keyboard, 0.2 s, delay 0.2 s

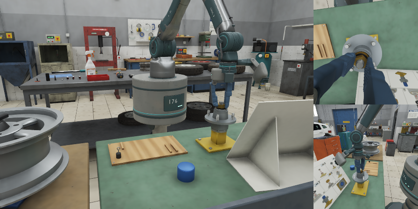R 278 237 837, 0 100 0, 99 0 -10, 26. Base. Camera 418, 0 27 96, 100 0 0

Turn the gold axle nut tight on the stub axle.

> a4 s4 e24 x26
